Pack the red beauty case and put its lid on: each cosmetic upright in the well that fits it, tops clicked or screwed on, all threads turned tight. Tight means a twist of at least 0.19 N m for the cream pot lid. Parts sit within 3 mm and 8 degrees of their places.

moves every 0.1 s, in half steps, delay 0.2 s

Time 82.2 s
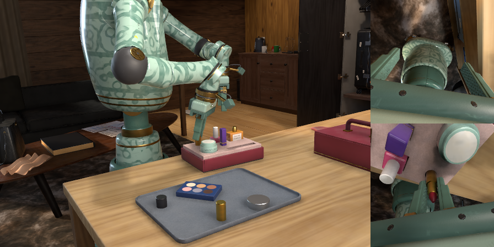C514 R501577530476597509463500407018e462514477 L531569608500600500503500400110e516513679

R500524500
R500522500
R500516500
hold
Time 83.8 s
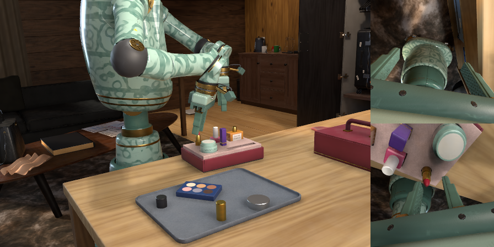C514 R501570526476597508469500405035e462509474 L531569608500600500503500400110e516513679

R506510401499464501500e487446477
R506512401499464501500e490450480
R507512403499464501500e493454483
R507512403499464501500e491462487
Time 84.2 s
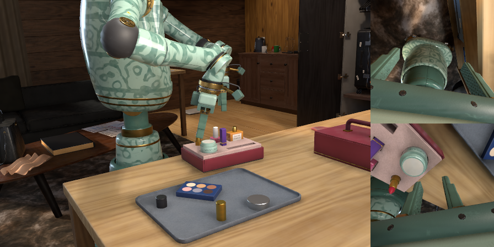C514 R503569505474597502494500400035e459497468 L531569608500600500503500400110e516513679

R507512403499464499500e491466490
R507512403499462499500e491474492
R509512401497462500500e490484495
R509512401497464500500e492496499
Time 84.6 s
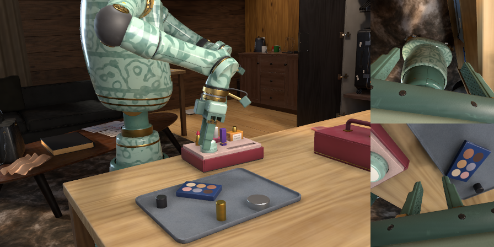C514 R505571483475597495521500402035e457490465 L531569608500600500503500400110e516513679

R507512403497464500500e490500501
R509512404499464499500e491506502
R509512401497464500500e496510504
R509512404497464500500
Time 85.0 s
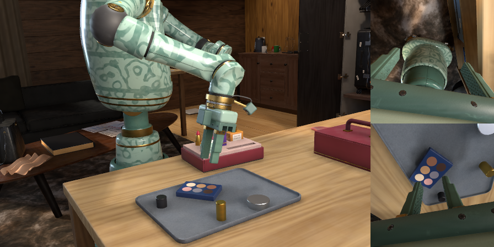C514 R506573462477597488548500412035e454489465 L531569608500600500503500400110e516513679

R509514404497464500500
R509516404499466499500
R508526418499470499500
R508534437497476500500
